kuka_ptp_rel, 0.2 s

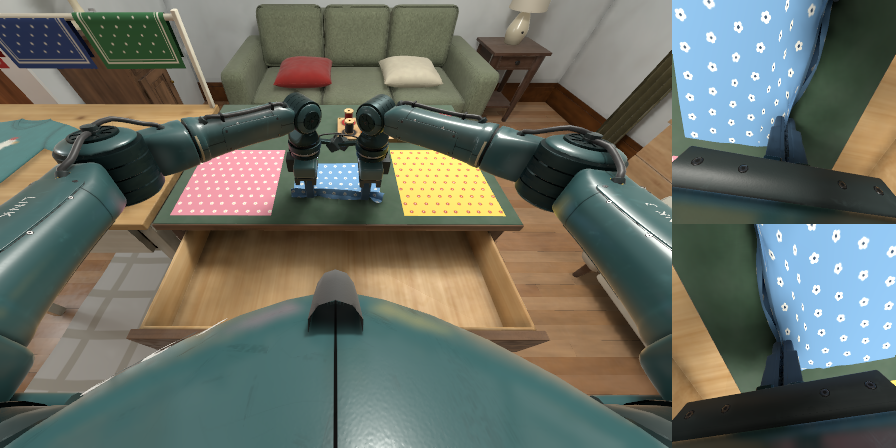R joints 78 16 -87 67 80 -85 -38, 549 -76 793, -1 1 -100, 100 -1 -1, 2. L joints 80 13 -90 63 83 -83 -40, 557 66 793, 0 0 -100, -100 1 0, 2. Torso joints 316. Base. Head 0 52. Camera 104 0 1237, 62 0 -79, 0 -100 0

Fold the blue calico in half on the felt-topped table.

R: PTP_REL {A1 0.34, A2 0.06, A3 0.21, A4 0.41, A5 0.12, A6 -0.44, A7 0.29}
R: GRIP(5.4)
L: PTP_REL {A1 0.35, A2 0.24, A3 0.21, A4 0.55, A5 0.11, A6 -0.42, A7 0.26}
L: GRIP(4.6)
